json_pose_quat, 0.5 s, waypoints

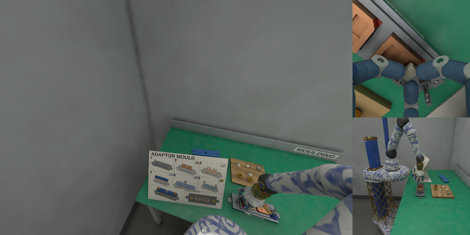R 370 -44 53, 0 0 -100, -44 90 0, 15, tips 0 -16 132, 13 7 131, -14 8 133. Base. Camera 15 192 813, 68 37 -63, 48 -88 0
{"arm": {"position": [0.370, -0.044, 0.053], "rotation": [0.001, 0.224, -0.975, -0.001], "gripper": 0.015, "thumb": [0.000, -0.016, 0.132], "index": [0.013, 0.007, 0.131], "middle": [-0.014, 0.008, 0.133]}, "base": [0.000, 0.000, 0.000]}

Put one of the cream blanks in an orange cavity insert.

{"arm": {"position": [0.371, -0.044, 0.048], "rotation": [0.001, 0.236, -0.972, -0.001], "gripper": 0.012, "thumb": [0.000, -0.015, 0.131], "index": [0.013, 0.006, 0.131], "middle": [-0.012, 0.006, 0.132]}}
